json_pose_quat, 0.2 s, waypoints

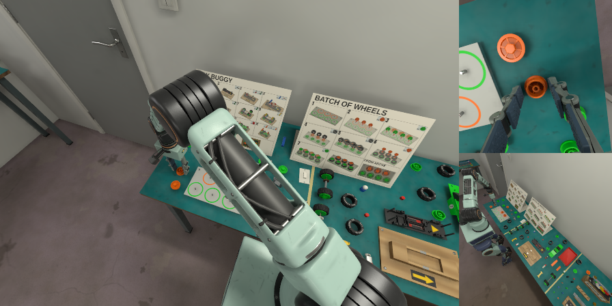R 316 512 29, -1 0 -100, -1 100 0, 46. Base. Camera -13 160 767, 53 20 -82, 35 -94 0
{"arm": {"position": [0.316, 0.512, 0.029], "rotation": [0.003, 0.003, -1.000, -0.002], "gripper": 0.046}, "base": [0.000, 0.000, 0.000]}

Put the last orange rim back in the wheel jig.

{"arm": {"position": [0.316, 0.512, 0.027], "rotation": [0.003, 0.003, -1.000, -0.003]}}
